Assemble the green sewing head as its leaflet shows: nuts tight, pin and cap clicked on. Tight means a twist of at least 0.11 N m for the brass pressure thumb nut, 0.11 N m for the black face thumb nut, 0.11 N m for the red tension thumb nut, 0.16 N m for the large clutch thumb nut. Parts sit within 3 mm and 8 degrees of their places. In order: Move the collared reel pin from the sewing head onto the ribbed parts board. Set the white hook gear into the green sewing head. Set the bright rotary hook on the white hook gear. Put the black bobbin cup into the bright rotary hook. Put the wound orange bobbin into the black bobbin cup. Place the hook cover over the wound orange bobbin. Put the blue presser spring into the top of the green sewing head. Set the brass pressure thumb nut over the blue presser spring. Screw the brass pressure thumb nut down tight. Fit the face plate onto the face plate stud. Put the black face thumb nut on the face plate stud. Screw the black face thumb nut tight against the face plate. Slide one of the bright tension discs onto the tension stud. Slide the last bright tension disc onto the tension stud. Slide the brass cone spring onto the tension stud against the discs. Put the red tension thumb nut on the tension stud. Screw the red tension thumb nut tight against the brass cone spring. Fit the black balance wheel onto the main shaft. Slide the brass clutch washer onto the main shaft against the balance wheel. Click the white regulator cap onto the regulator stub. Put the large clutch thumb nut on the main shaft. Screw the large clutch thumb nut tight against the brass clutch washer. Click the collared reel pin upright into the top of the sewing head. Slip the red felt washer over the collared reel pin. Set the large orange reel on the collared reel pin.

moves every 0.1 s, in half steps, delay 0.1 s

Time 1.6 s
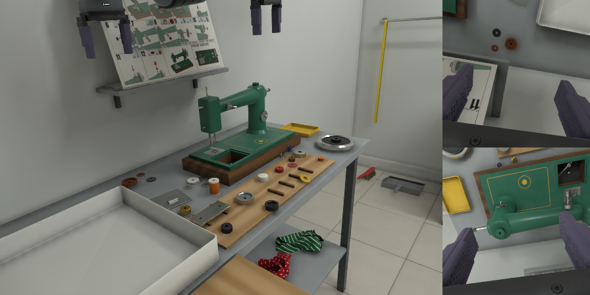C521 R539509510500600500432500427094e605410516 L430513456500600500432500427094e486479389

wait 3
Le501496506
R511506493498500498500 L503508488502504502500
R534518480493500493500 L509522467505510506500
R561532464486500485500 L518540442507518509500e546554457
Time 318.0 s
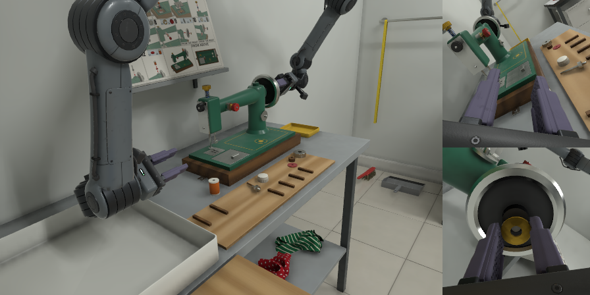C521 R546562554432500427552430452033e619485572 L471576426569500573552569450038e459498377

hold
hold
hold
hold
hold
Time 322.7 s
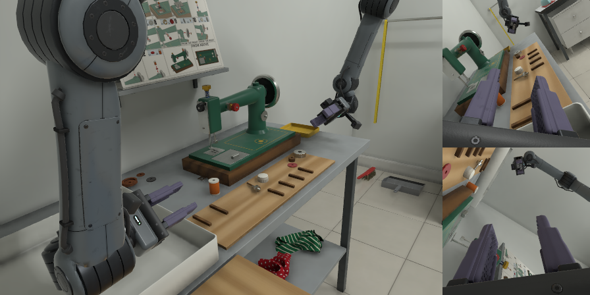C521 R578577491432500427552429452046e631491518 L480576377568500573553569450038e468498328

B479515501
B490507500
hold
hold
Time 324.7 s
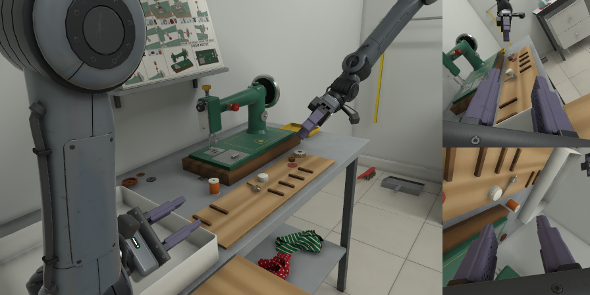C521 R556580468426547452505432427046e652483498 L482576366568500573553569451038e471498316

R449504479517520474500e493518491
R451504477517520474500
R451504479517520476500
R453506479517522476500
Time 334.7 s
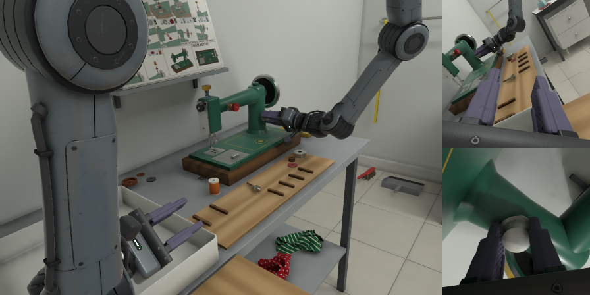C521 R538583532427500568452429448030e623517469 L483576365568500573553569450038e471498316

R489500511
R498500502
R502500498e502498504
R504500496e501498506
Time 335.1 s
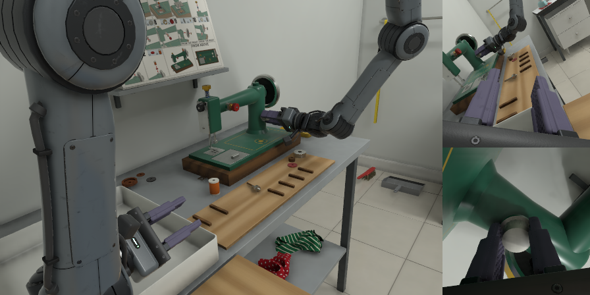C521 R538583532427500568452429448030e623517469 L482576366568500573553569451038e471498316

R506500495
hold
hold
hold
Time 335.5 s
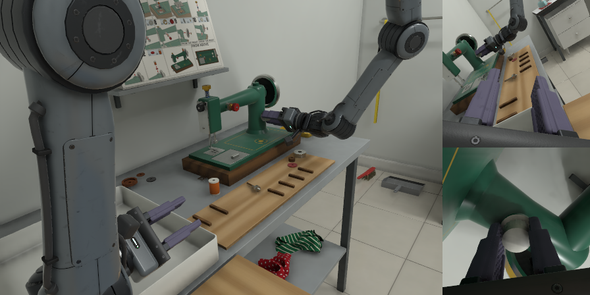C521 R539583531427500568452429448030e624517470 L482576365568500573553569451038e471498316

R494500505
R492500505500502500510
hold
R498500502
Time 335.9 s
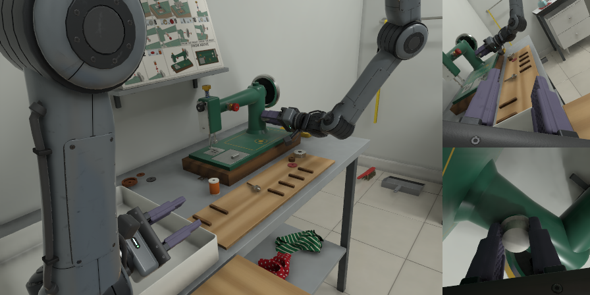C521 R538583531427500569451429449030e623517470 L482576365568500573553569451038e471498316

hold
hold
hold
R500500500
R509500493
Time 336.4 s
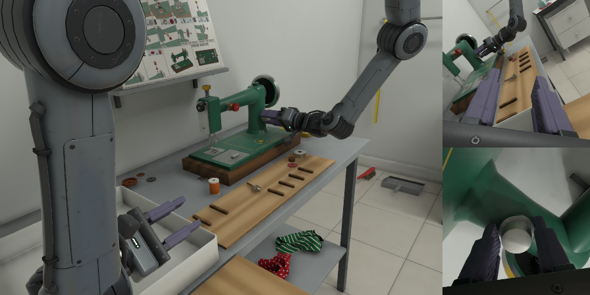C521 R538583532427500569451429449040e623517470 L482576365568500573553569451038e471498316

R518500484
R524500479
R520498482
R511498489
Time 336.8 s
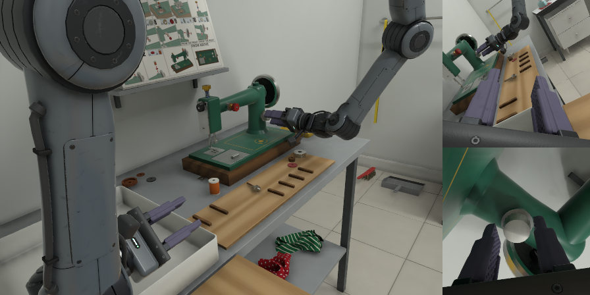C521 R542583528427501569451429449040e627516468 L482576365568500573553569451038e471498316

hold
hold
R500500500500500500472
hold
hold
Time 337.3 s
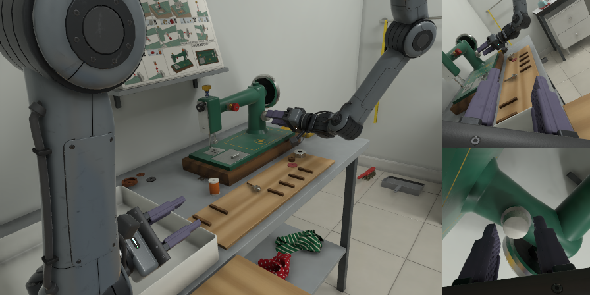C521 R542582527427500569451429449040e628516468 L482576366568500573553569451038e471498316

hold
hold
hold
R500500502
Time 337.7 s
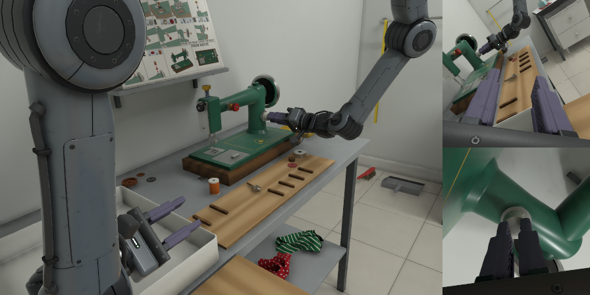C521 R542582527427500569451429449012e628516468 L482576366568500573553569451038e471498316

R495500507
R489500511
R485500514
R483500514
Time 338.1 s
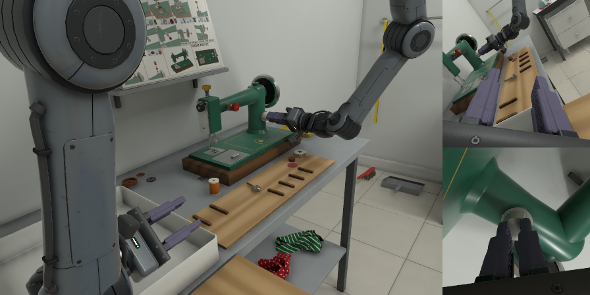C521 R542582529427500569451430449013e627516468 L482576365568500573553569450038e471498316

R478500519
R472500523
R467500530
R464500534
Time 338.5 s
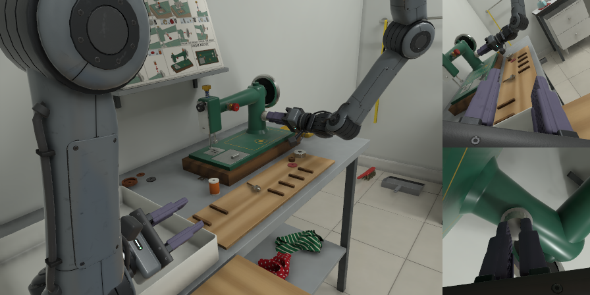C521 R541582529427500568452430448013e625517468 L484576365568500573553569450038e471498316

R462500535
hold
R462500535498500498500
hold
hold
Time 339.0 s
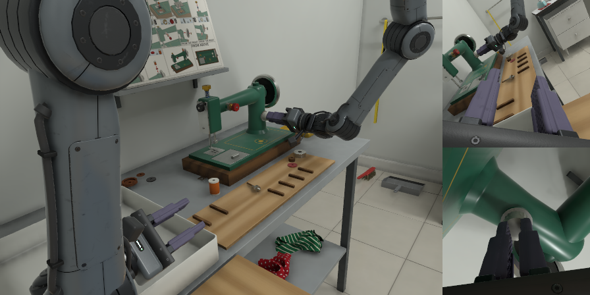C521 R541582529427499568452430448013e625517468 L484576364568500573553569450038e471498316

R473500525
R484500516
R493500507500500500500
R502500498500500500527
